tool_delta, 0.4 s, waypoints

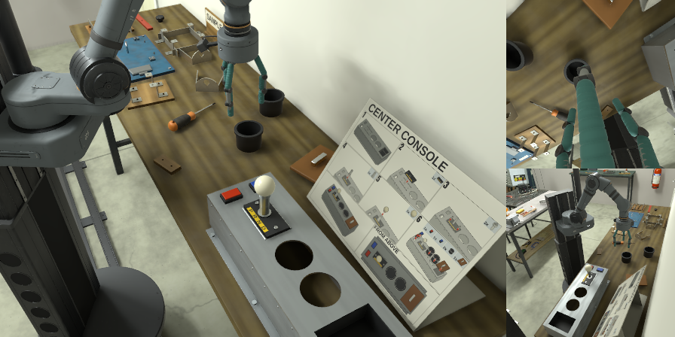R -40 657 1039, 0 100 1, 60 0 -80, 100. Base. Camera 831, 0 65 76, 100 1 0

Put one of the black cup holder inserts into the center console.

R537487604500500487500 B500500500
